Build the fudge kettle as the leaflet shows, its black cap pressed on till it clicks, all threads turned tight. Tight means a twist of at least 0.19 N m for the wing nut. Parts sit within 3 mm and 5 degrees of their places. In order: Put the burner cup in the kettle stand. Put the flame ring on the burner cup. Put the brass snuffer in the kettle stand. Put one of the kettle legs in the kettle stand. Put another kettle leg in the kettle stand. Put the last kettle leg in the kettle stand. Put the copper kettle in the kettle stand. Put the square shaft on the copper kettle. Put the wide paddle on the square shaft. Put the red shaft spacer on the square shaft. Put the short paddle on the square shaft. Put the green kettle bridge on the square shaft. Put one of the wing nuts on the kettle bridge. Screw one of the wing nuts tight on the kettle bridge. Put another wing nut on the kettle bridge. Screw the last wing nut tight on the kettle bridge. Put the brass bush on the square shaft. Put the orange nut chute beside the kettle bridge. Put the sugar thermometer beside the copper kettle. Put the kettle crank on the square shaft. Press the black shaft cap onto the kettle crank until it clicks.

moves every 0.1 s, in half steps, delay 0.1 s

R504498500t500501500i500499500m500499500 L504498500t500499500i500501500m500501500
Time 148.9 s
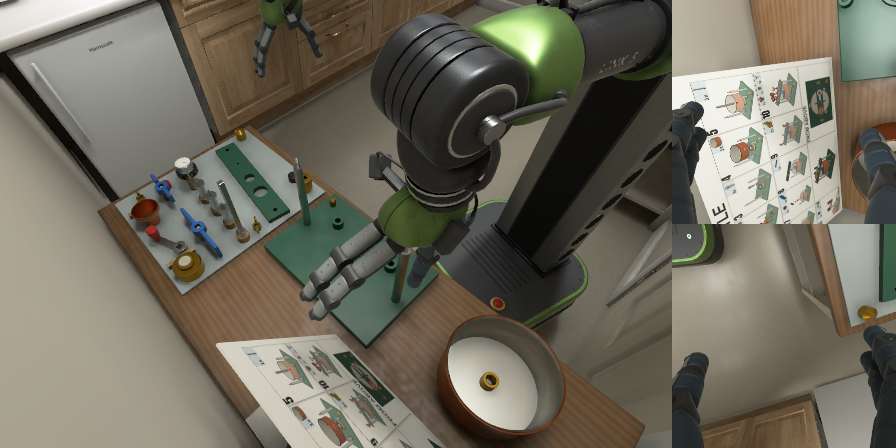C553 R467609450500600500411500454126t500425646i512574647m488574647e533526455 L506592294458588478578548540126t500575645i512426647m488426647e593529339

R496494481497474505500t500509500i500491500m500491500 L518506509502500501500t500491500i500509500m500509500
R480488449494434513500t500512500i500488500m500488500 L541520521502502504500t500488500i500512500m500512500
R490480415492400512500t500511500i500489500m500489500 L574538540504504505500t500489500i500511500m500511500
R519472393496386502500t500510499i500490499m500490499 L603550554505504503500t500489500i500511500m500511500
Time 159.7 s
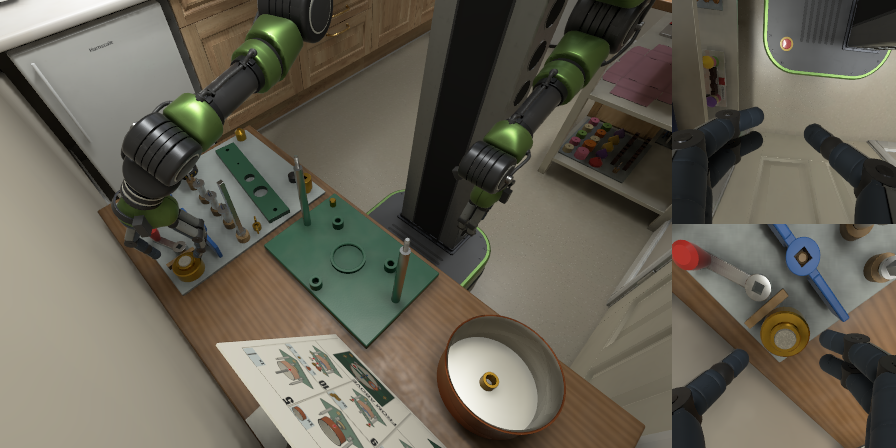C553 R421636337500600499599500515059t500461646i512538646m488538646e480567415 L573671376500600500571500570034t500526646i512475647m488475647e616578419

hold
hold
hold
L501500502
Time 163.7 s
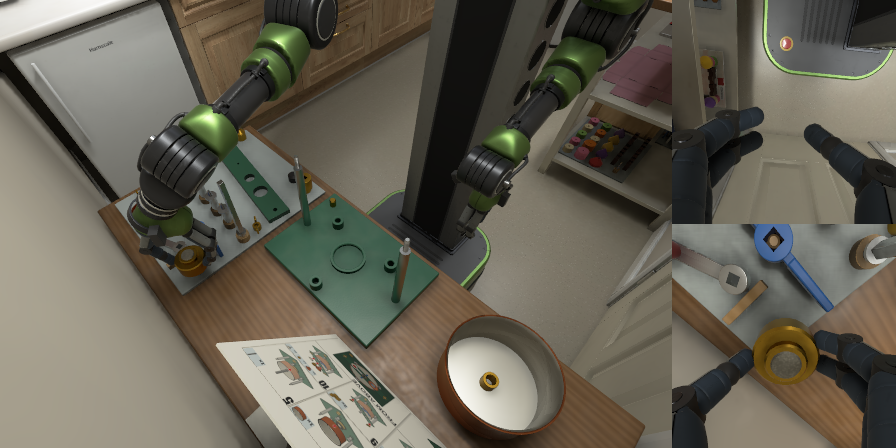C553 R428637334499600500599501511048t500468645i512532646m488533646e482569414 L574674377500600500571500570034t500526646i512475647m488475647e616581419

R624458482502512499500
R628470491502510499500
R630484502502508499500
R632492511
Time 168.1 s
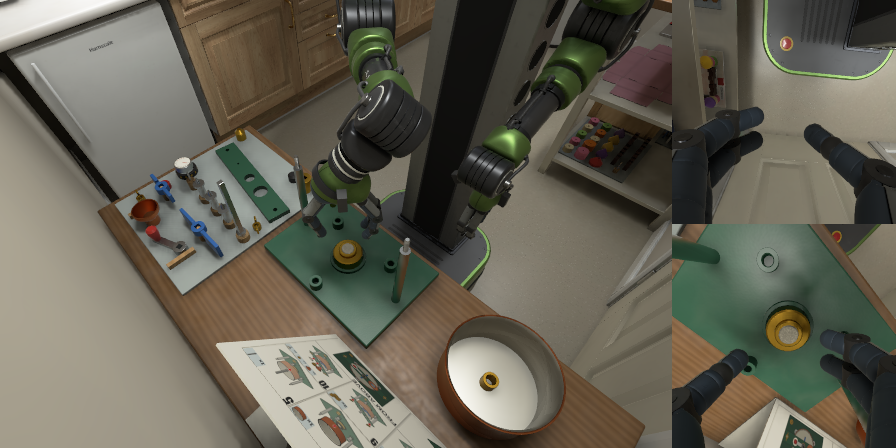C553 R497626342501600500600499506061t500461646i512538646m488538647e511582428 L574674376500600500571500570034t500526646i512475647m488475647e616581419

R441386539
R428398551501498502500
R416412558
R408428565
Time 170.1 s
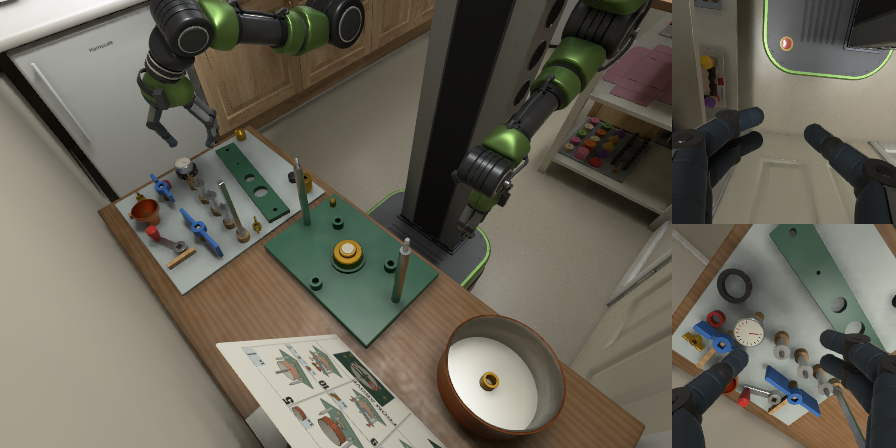C553 R418621395501600500600499505061t500461646i512538646m488538647e494589453 L574674377500600500571500570034t500526646i512475647m488475647e616581419

R417588557500498503500
R429586549
R447582537
R470564523
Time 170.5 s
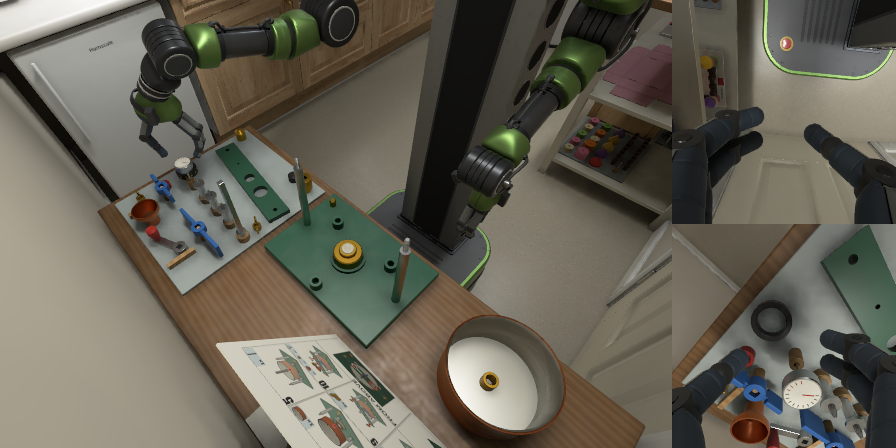C553 R404636404501600500600499506061t500461646i512538646m488538647e492589455 L573674377500600500571500570034t500526646i512475647m488475647e616581419

R488538510
hold
hold
hold
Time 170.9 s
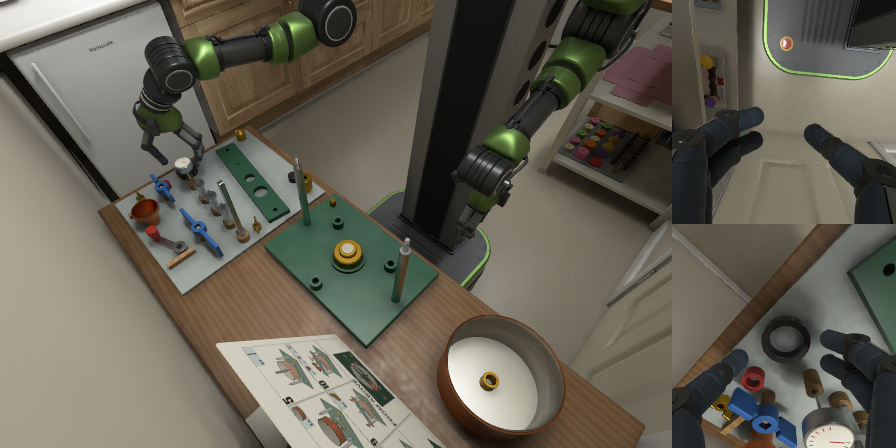C553 R401643406500600500600500506061t500461646i512538646m488538647e490588455 L573674377500600500571500570034t500526646i512475647m488475647e616581419

hold
hold
hold
hold
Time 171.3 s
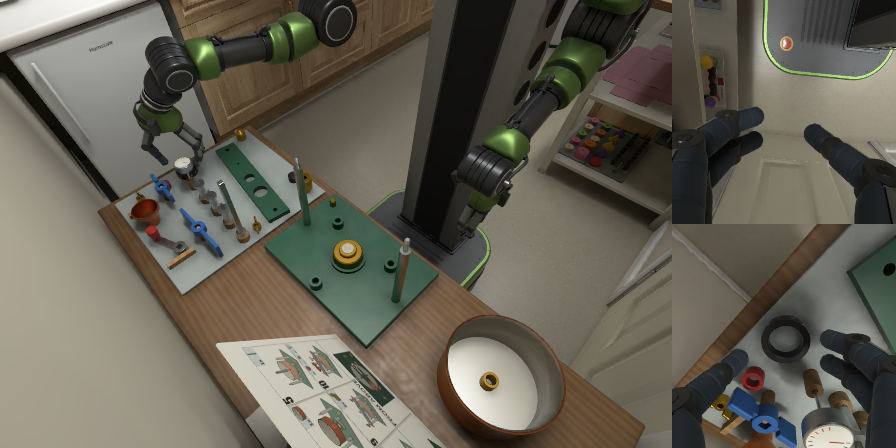C553 R401643406500600500600500506061t500461646i512538646m488538647e491588455 L573674377500600500571500570034t500526646i512475647m488475647e616581419

R503498500
hold
hold
hold
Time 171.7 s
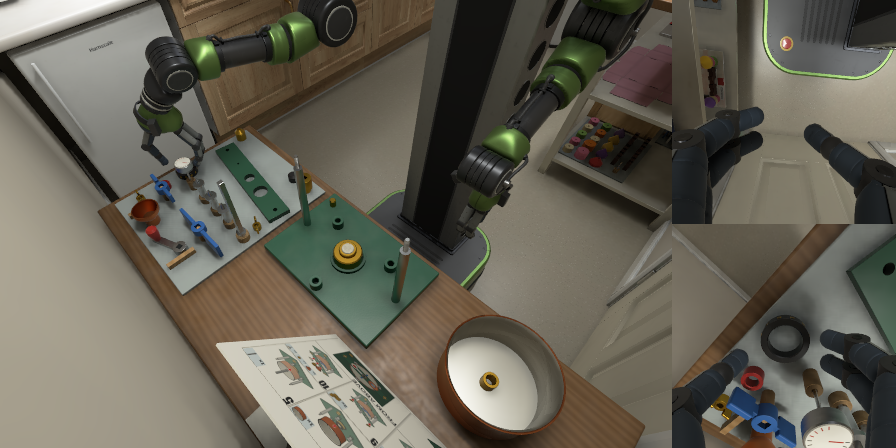C553 R401643406500600500600500506061t500461646i512538646m488538647e491588455 L573674377500600500571500570034t500526646i512475647m488475647e616581419

R501514502
R501530502
R501540502
R501534502
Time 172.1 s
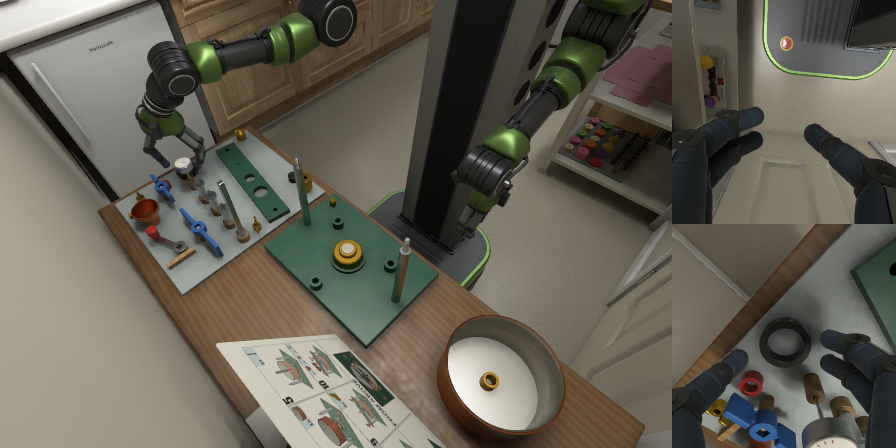C553 R402646406500600500600500506061t500461646i512538646m488538647e491588455 L573674377500600500571500570034t500526646i512475647m488475647e616581419

R501522502
hold
hold
hold
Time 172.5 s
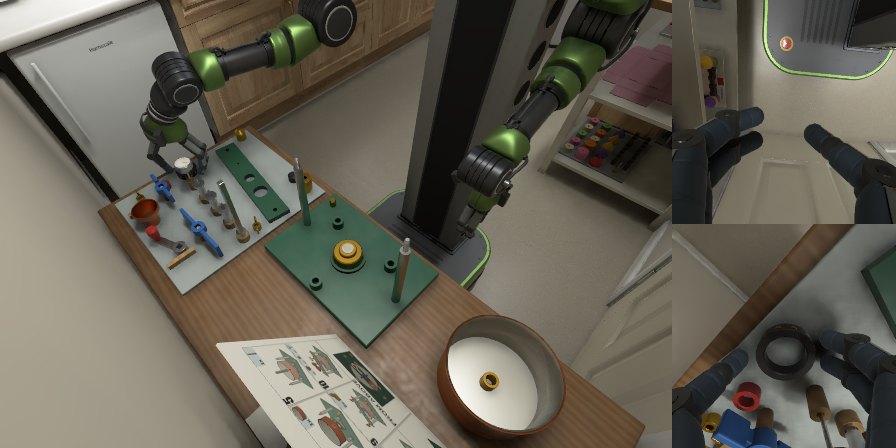C553 R401650406500600500600500506061t500461646i512538646m488538647e490588455 L573674377500600500571500570034t500526646i512475647m488475647e616581419

Rt500504500i500496500m500496500
Rt500507500i500494500m500494500
Rt500505499i500496500m500496500
Rt500503500i500497500m500497500
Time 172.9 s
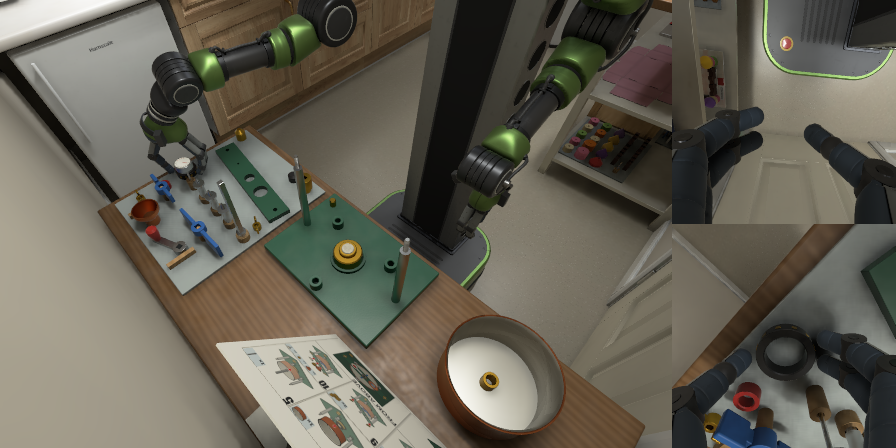C553 R401650406500600500600500506053t500465646i512535647m488535647e490588455 L573674377500600500571500570034t500526646i512475647m488475647e616581419

Rt500505500i500495500m500495500
hold
Ri500495500m500495500
Rt500505498i500497499m500496499
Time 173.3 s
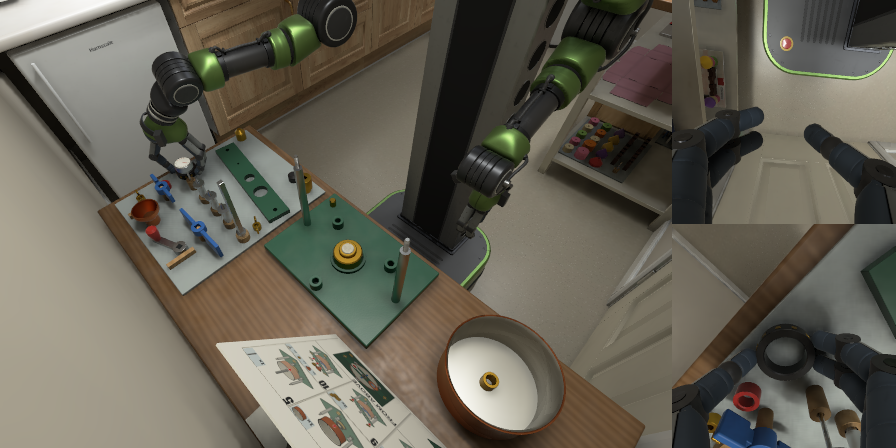C553 R401650406500600500600500506045t500469646i512531647m488531647e490588455 L573674377500600500571500570034t500526646i512475647m488475647e616581419

Rt500511497i500493498m500492498
Rt500516495i500489497m500489497
R501494502
R501472502t500515496i500488497m500488497
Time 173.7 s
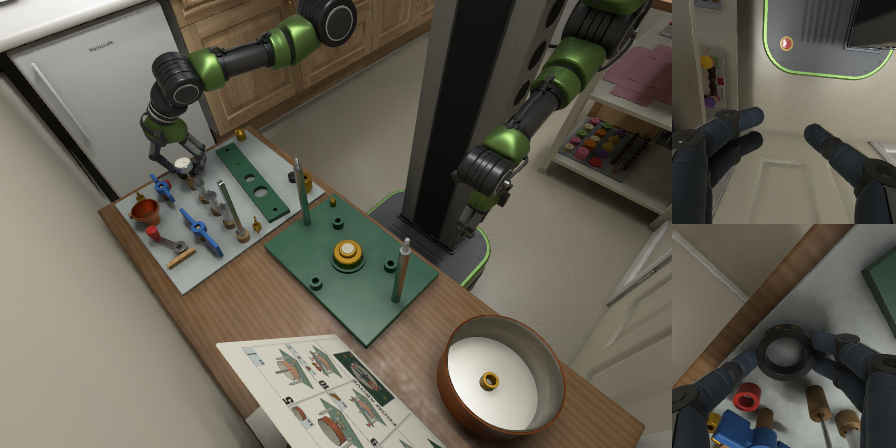C553 R401650406500600500600500506042t500471645i512530646m488530646e490588455 L573674377500600500571500570034t500526646i512475647m488475647e616581419

R503444500i500488498
R506410495
R514386486
R524374472500502500500
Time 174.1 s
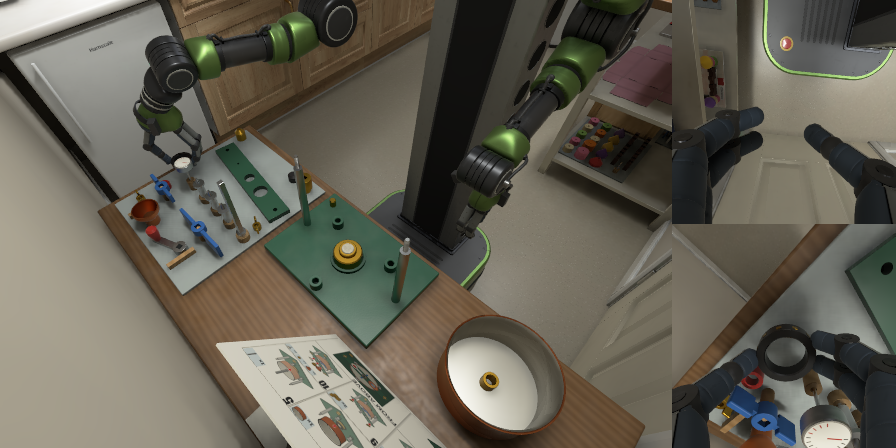C553 R402640405500600499600500506042t500471645i512530646m488530646e491588456 L573674377500600500571500570034t500526646i512475647m488475647e616581419

R535374457
R547386442500504500500
R558400430499506498500
R569418418500506497500
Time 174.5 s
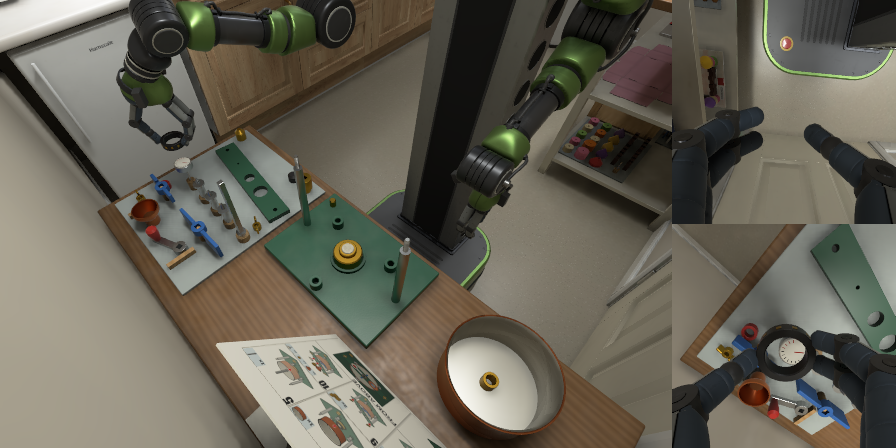C553 R408619398499600499600501504042t500471645i512530647m488530646e490588452 L573674377500600500571500570034t500526646i512475647m488475647e616581419

R578432410499508496500
R586448406499508498500
R590458405499510498500
R597466407499510498500
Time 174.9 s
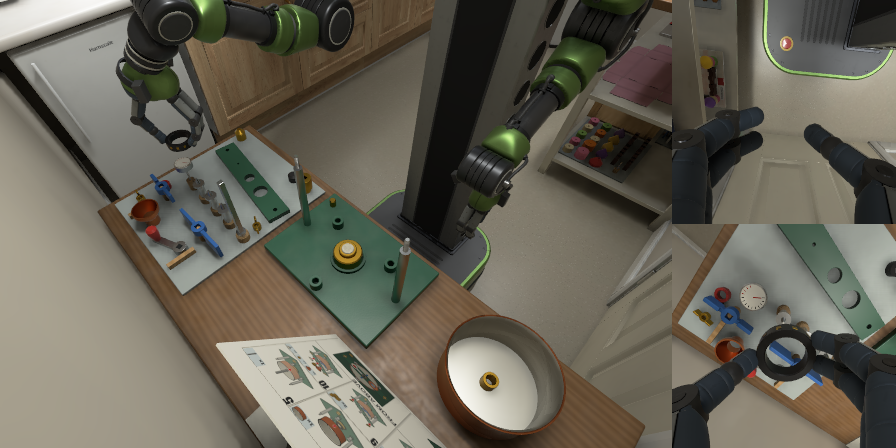C553 R421608382500600499600500500042t500471645i512530647m488530646e489586445 L573674376500600500571500570034t500526646i512475647m488475647e616581419

R601472409499510498500
R608480414500510500500
R613486420498510501500
R618492429498510501500
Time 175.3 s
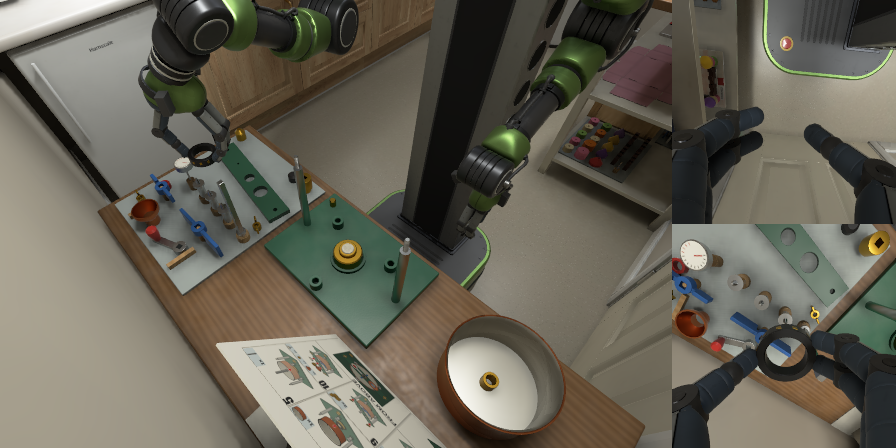C553 R438604366500600499600500494042t500471645i512530647m488530646e491584436 L574674376500600500571500570034t500526646i512475647m488475647e616581419

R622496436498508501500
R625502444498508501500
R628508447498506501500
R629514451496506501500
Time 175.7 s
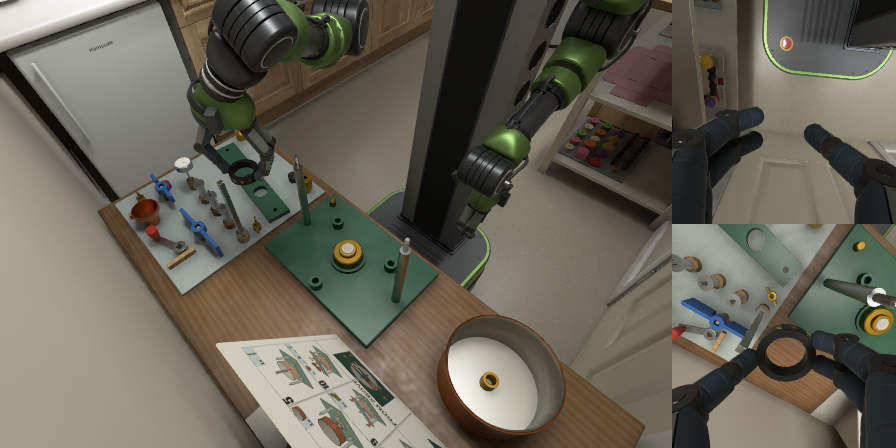C553 R459604355498600498599501488042t500471645i512530647m488530646e497583431 L574674376500600500571500570034t500526646i512475647m488475647e616581419

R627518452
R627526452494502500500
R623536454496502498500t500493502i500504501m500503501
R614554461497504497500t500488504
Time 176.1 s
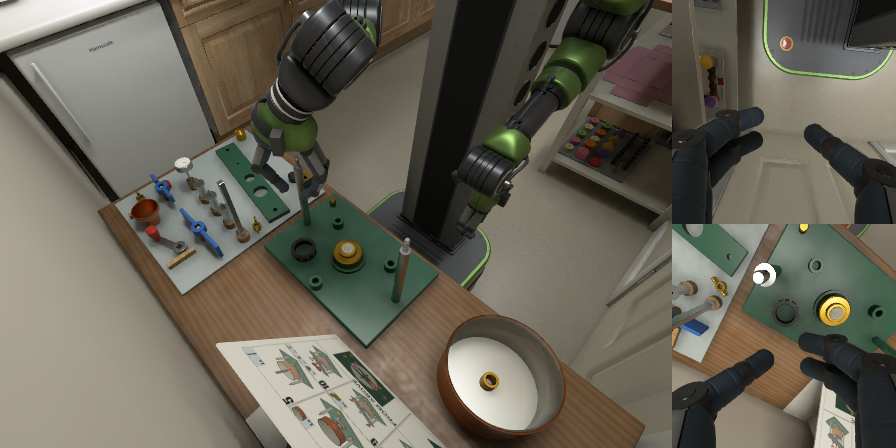C553 R481607346497600496599502486019t500484641i512520645m488520644e505582427 L574674376500600500571500570034t500526646i512475647m488475647e616581419

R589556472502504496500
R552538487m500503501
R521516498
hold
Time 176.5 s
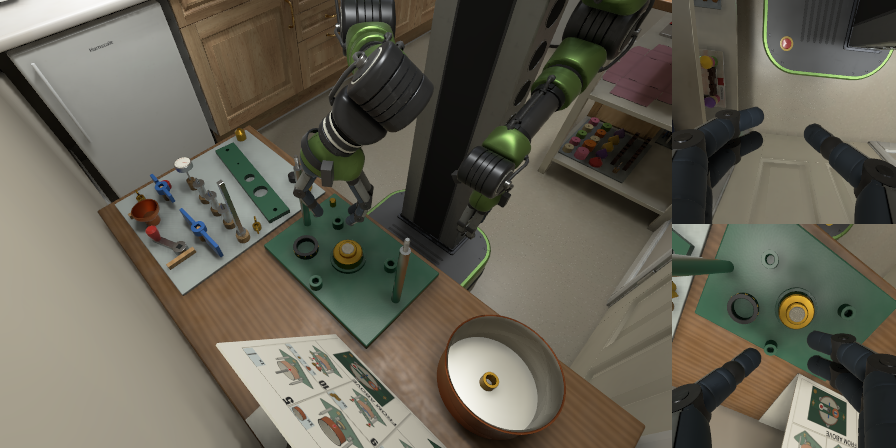C553 R494615341499600497599501484039t500472645i512528646m488527646e510580424 L574674376500600500571500570034t500526646i512475647m488475647e616581419

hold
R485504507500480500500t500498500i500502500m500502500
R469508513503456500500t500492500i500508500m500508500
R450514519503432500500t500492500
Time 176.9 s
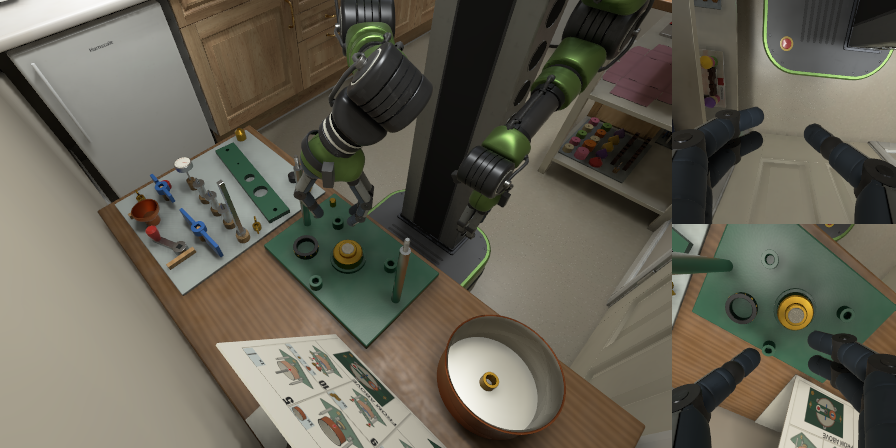C553 R494616341499600497599500490041t500470645i512529646m488528646e510580424 L574674376500600500571500570034t500526646i512475647m488475647e616581419

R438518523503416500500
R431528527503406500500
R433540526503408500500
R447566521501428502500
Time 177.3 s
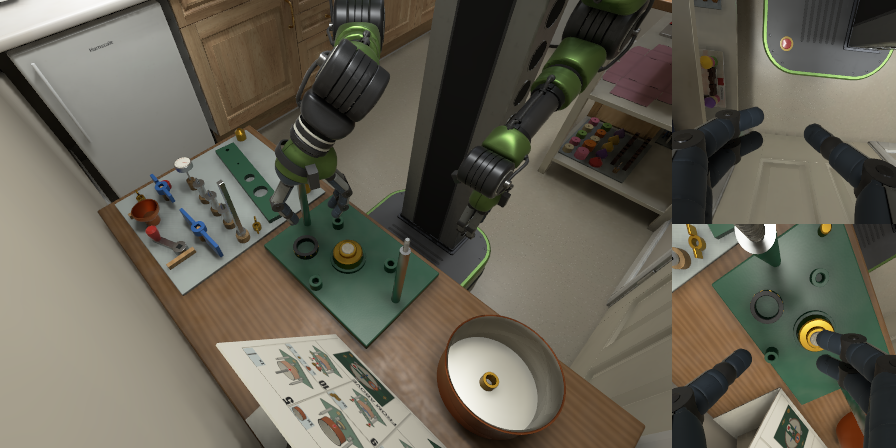C553 R483620345501600499592499538055t500463645i512535646m488535646e507585434 L574674376500600500571500570034t500526646i512475647m488475647e616581419

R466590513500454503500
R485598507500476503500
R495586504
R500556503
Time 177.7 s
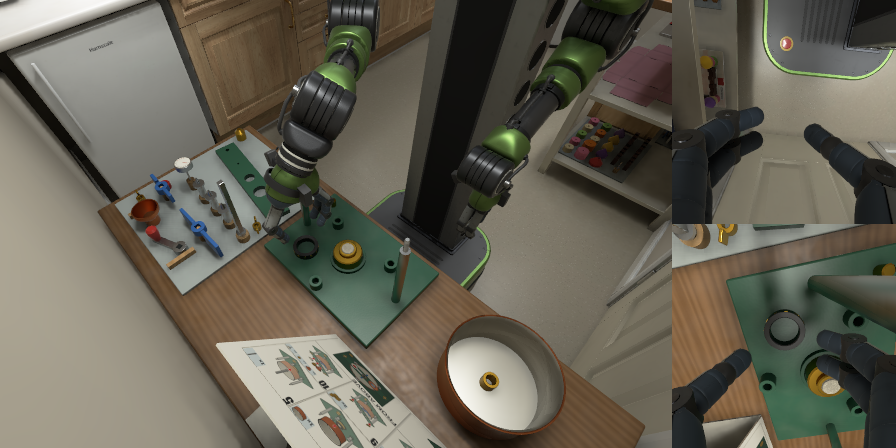C553 R478634346500600501578500562055t500463645i512535646m488535646e505587442 L574674377500600500571500570034t500526646i512475647m488475647e616581419

R500528503
hold
hold
hold
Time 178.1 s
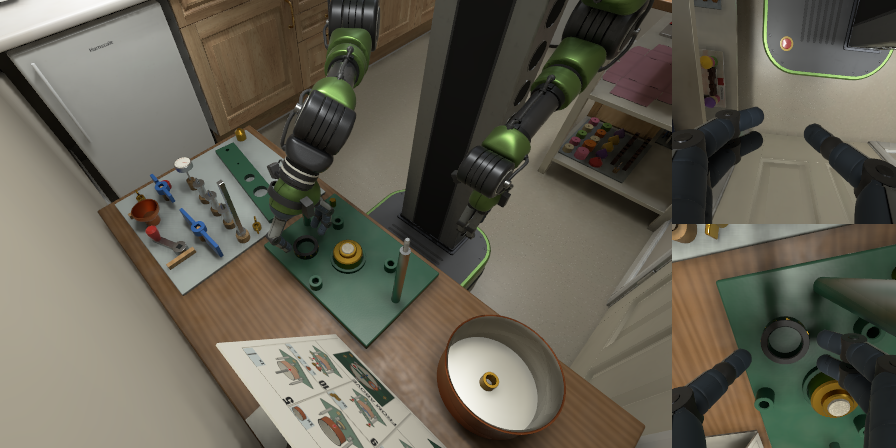C553 R478640347500600500578500562055t500463645i512535646m488535646e505588443 L574674376500600500571500570034t500526646i512475647m488475647e616581419

R501516502
R503532500
R503540500
R501534502
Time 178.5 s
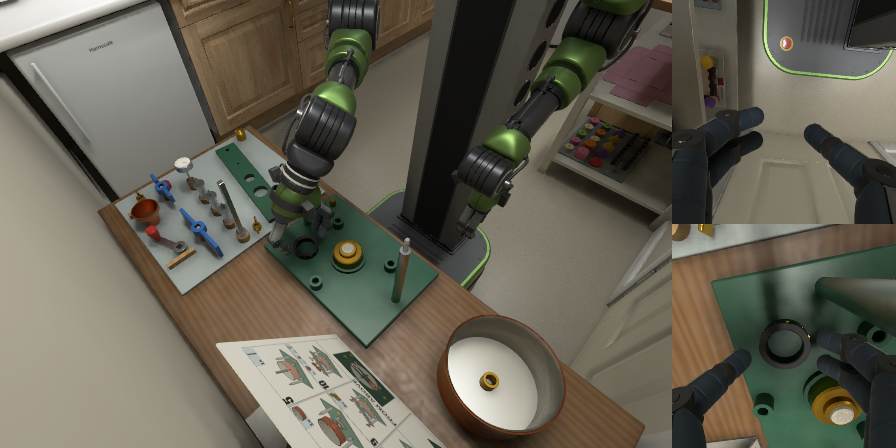C553 R478643347500600500578500562055t500463645i512535646m488535646e505588443 L574674376500600500571500570034t500526646i512475647m488475647e616581419

R501522502
hold
hold
hold
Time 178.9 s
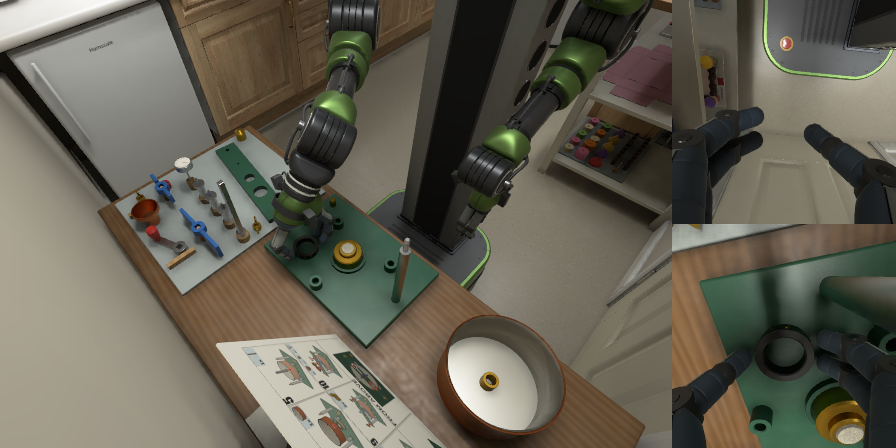C553 R478647346500600500578500562055t500463645i512535646m488535646e505588443 L574674376500600500571500570034t500526646i512475647m488475647e616581419

hold
Rt500505500i500495500m500495500
hold
Rt500505500
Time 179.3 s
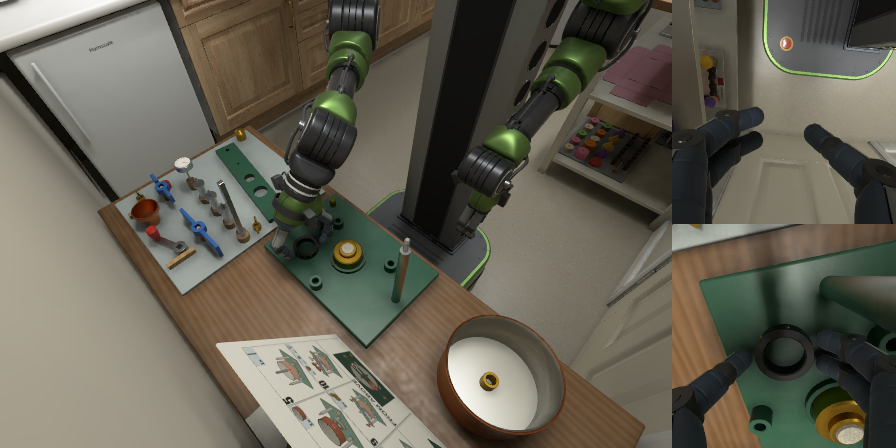C553 R478647346500600500578500562051t500465646i512534646m488534646e505588443 L574674376500600500571500570034t500526646i512475647m488475647e616581419

Rt500504500i500495500m500496500
Rt500505499i500497500
Rt500510498i500493499m500493499
Rt500515496i500489498m500489498
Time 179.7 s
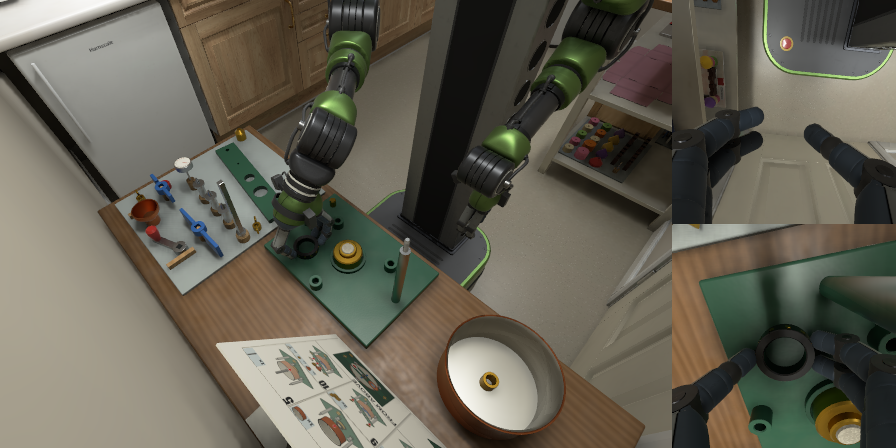C553 R478647346500600500578500562045t500469645i512530647m488531646e505588443 L574674376500600500571500570034t500526646i512475647m488475647e616581419

Ri500489497
R498486501t500515496i500487497m500487497
R499460498498502501500
R497438481498518501500
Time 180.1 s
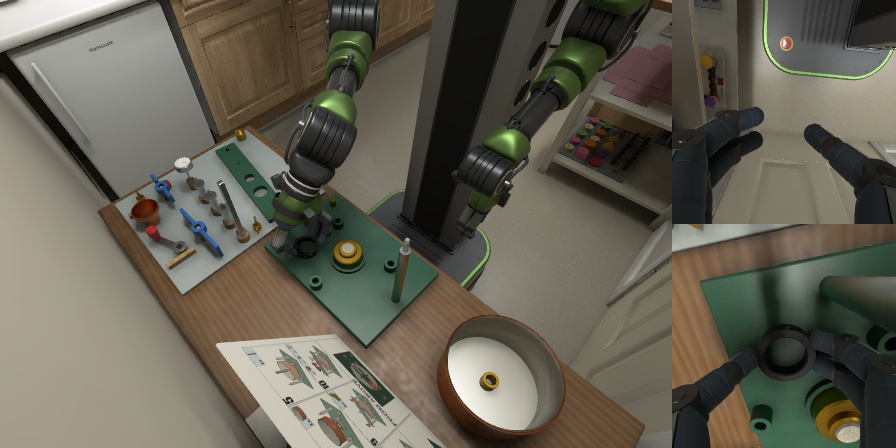C553 R478646346500600500578500562042t500471645i512530646m488530646e505588443 L574674376500600500571500570034t500526646i512475647m488475647e616581419

R494426453500542500500m500487497
R510434437500566500500
R539450441502580499500
R575470471500580500500
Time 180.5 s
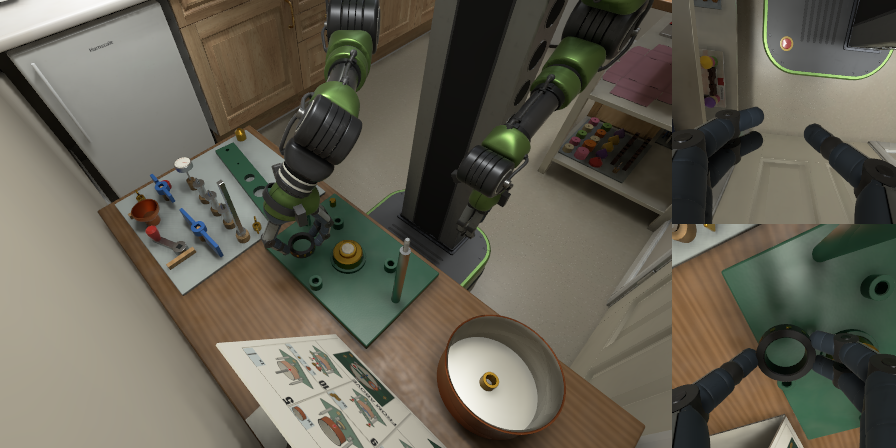C553 R478635339500600500592500540042t500471645i512529646m488530646e504585434 L574674377500600500571500570034t500526646i512475647m488475647e616581419

R603480507500568500500
R604498533500550500500
R582518535500532500500
R550528525500518500500
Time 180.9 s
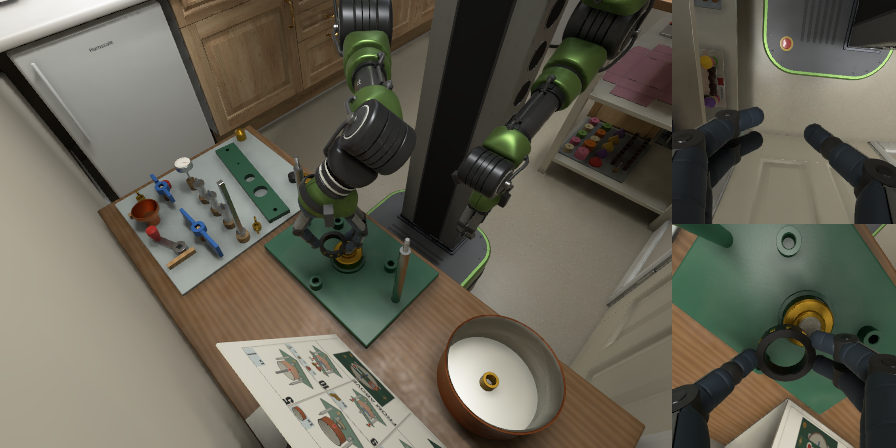C553 R494633339500600500600500503042t500471645i512529646m488530646e509581426 L574674376500600500571500570034t500526646i512475647m488475647e616581419

R524522513
hold
hold
hold
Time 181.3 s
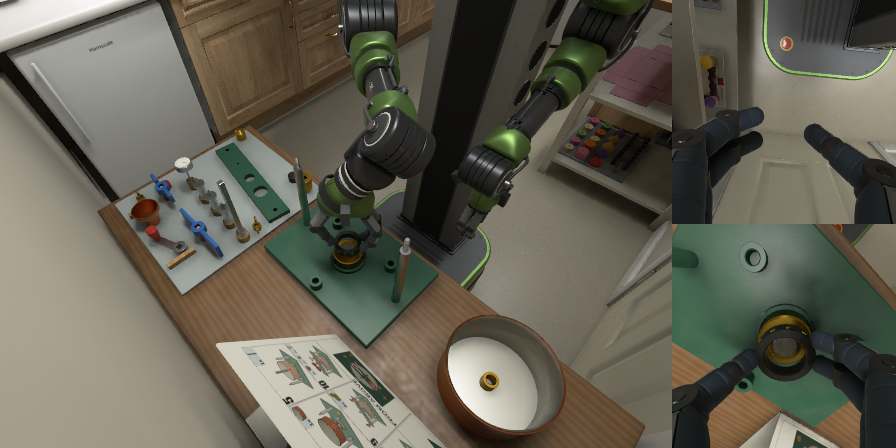C553 R499636341500600500600500498042t500471645i512529646m488530646e511582427 L574674376500600500571500570034t500526646i512475647m488475647e616581419

hold
hold
hold
hold
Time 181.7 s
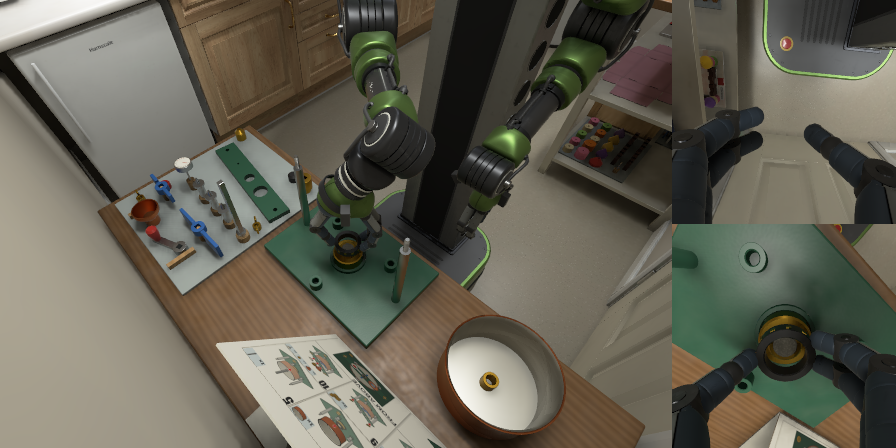C553 R499636341500600500600500498042t500471645i512529646m488530646e511582427 L574674376500600500571500570034t500526646i512475647m488475647e616581419

R498500504
hold
hold
hold
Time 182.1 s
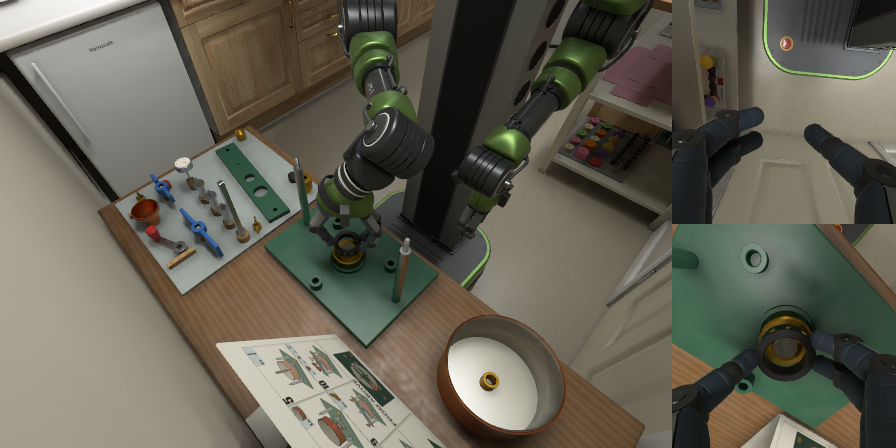C553 R498637341500600500600500498042t500471645i512529646m488530646e511582427 L574674376500600500571500570034t500526646i512475647m488475647e616581419

R500500500502502499500
R502504499
R502510499
R500514500
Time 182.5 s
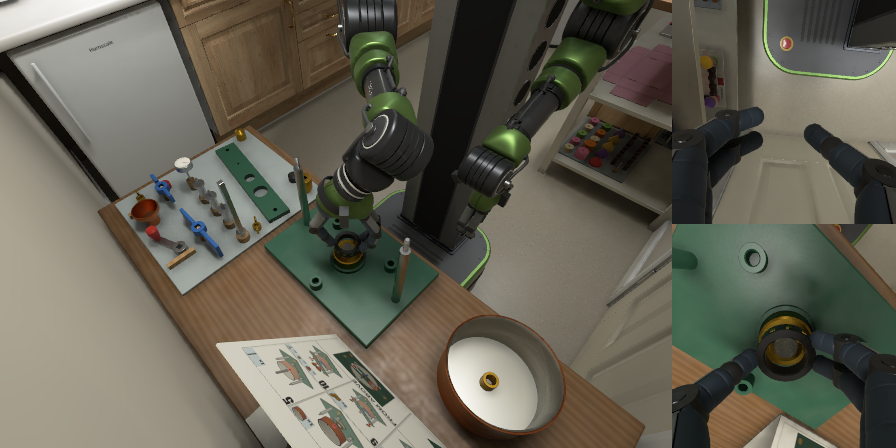C553 R498637341500600501600500497042t500471645i512529646m488530646e511581426 L574674376500600500571500570034t500526646i512475647m488475647e616581419

R501516502
R501516502
R501512502
hold
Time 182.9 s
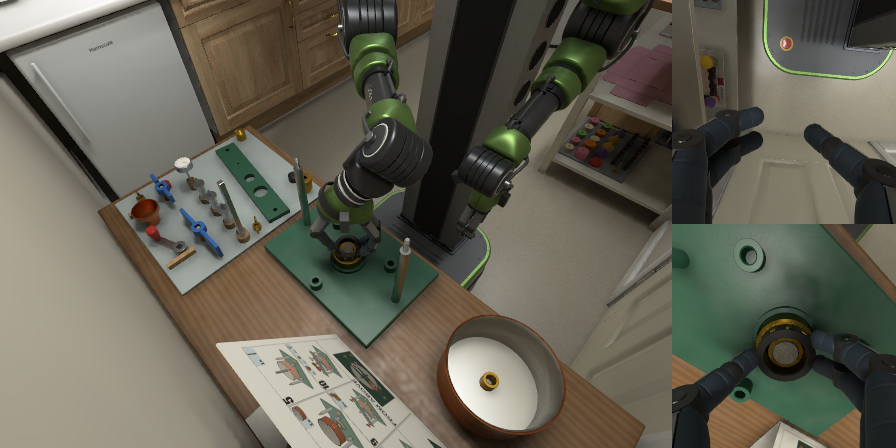C553 R499640341501600501600500497042t500471645i512529646m488530646e511581426 L574674376500600500571500570034t500526646i512475647m488475647e616581419

hold
R500500503
hold
hold
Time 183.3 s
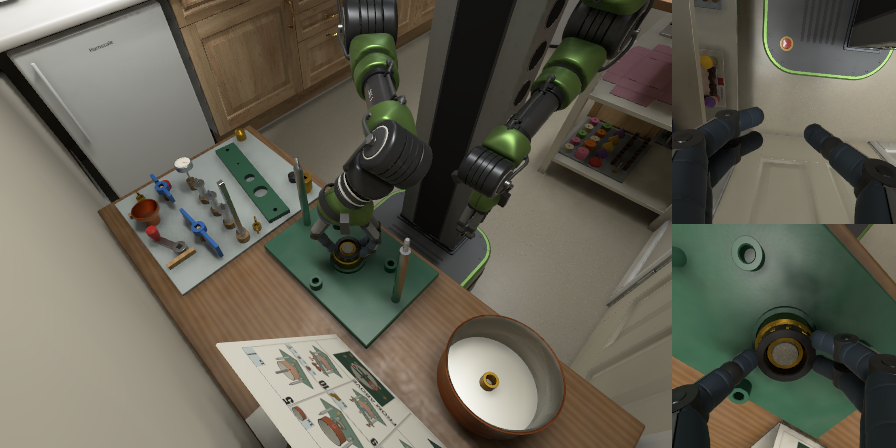C553 R499641341501600501600499497042t500471645i512529646m488530646e511581426 L574674376500600500571500570034t500526646i512475647m488475647e616581419

hold
Rt500511498i500491498m500490498
Rt500504499i500497499m500497499
Rt500499500i500501500m500501500
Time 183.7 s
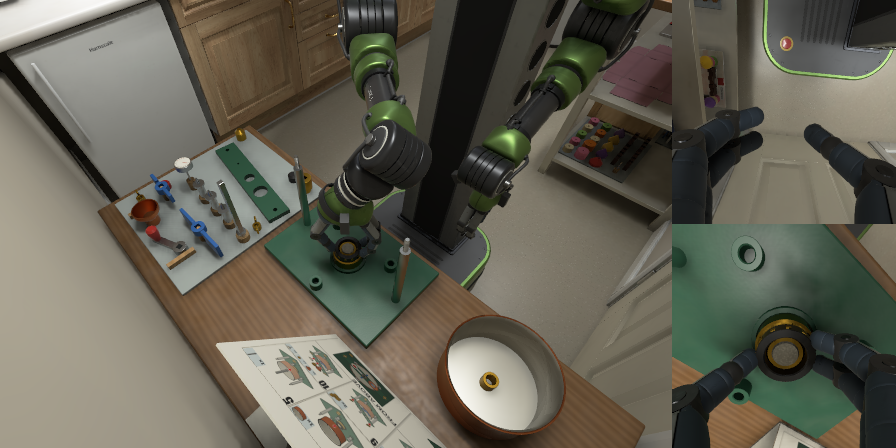C553 R499641341501600501600499497042t500470645i512530646m488530646e511581426 L574674376500600500571500570034t500526646i512475647m488475647e616581419

Rt500498500i500502500m500502500
Rt500497500i500503500m500503500
Rt500497500i500504500m500504500
Ri500503500m500503500
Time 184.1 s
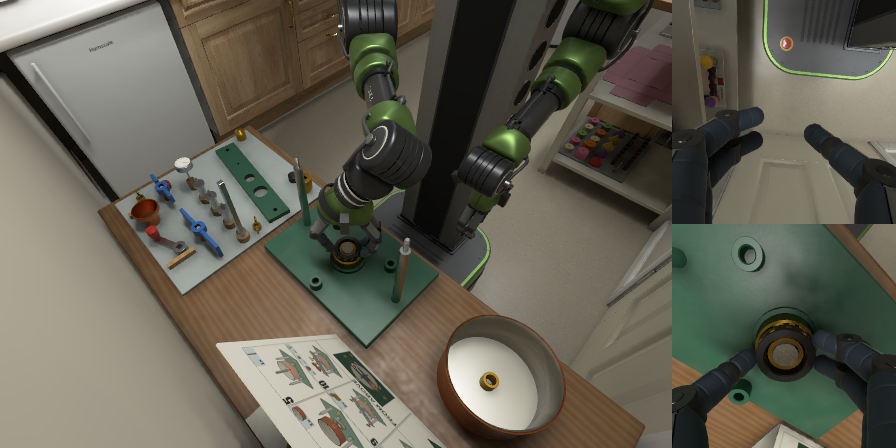C553 R499641341501600501600499497048t500467645i512532646m488533646e511581426 L574674376500600500571500570034t500526646i512475647m488475647e616581419

Rt500498500
R500492503t500498500
R500464503
R498430504
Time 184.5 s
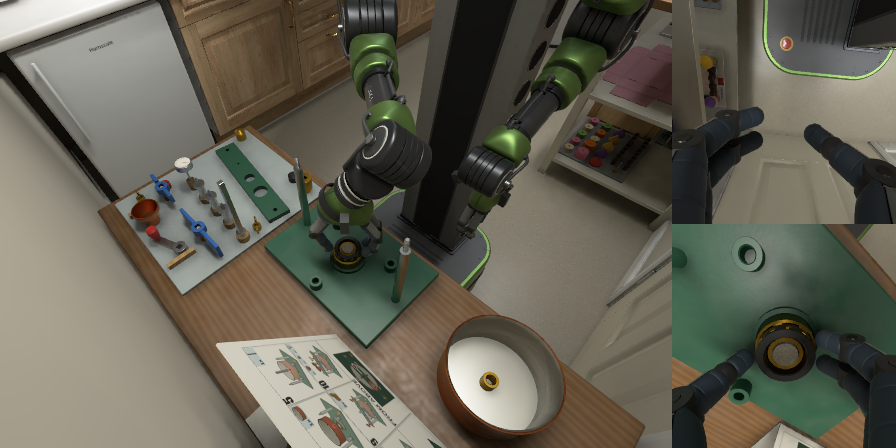C553 R499640341501600501600499497052t500465645i512534646m488535646e511581426 L574674376500600500571500570034t500526646i512475647m488475647e616581419

R495396507
R492374512
R482364523498498501500
R473366533494496502500
